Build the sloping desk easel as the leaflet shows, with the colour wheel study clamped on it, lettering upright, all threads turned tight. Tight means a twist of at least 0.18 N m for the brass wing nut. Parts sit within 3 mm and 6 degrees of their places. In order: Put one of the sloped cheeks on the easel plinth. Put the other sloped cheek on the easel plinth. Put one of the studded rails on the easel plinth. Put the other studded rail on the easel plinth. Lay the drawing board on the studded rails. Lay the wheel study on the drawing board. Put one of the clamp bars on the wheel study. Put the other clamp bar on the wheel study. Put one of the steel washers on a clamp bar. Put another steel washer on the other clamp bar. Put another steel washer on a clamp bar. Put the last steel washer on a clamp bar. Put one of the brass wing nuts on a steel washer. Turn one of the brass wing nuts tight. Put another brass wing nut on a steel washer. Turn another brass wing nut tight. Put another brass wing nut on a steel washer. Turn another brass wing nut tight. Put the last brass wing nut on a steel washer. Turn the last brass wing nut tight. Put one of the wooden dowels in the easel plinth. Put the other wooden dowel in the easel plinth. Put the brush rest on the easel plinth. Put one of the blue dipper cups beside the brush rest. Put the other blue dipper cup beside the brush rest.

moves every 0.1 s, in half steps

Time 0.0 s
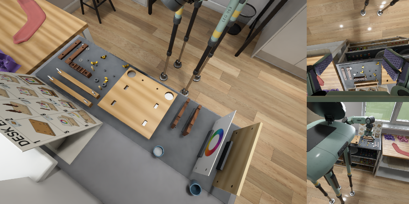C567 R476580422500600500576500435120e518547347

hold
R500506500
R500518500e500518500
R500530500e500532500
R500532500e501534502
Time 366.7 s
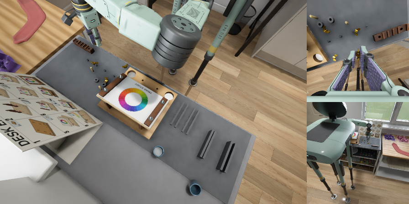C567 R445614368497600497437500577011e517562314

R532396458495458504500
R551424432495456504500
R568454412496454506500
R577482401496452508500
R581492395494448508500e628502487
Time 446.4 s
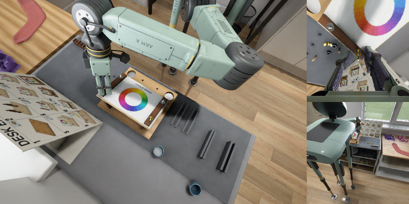C567 R462614311486597478532483407037e557571305

R500500500514400523500
R500500500514398523500
R500500500515396525500
R499500498515396525500
R499500498516396524500
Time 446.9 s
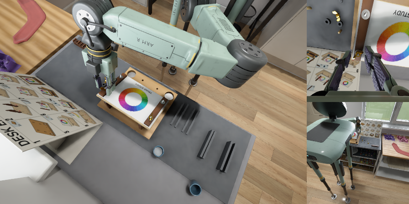C567 R462614311486597478595507470037e558569306

R500500500516396524500
R500500500514398523500e500500500
R502500499514396523500
R500500500514396523500
R500500500515398525500
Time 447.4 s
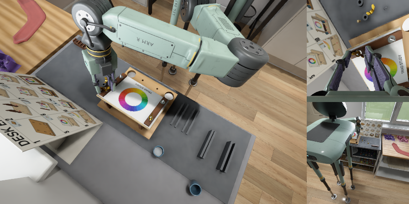C567 R462614311487597478577524559037e558568306

R500500500515396525500
R502500499513418519500
R500500500505460509500
hold
R500500500500500500500
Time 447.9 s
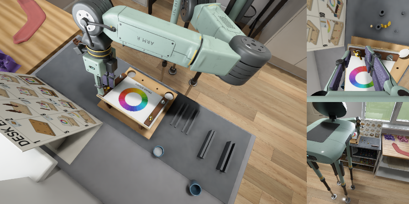C567 R462614311486596478539526588037e558567306

hold
R499500498500500500463
hold
R500500500
hold
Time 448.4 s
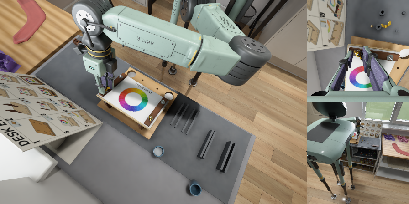C567 R462614311486597478539526588021e558567306

hold
hold
hold
hold
hold
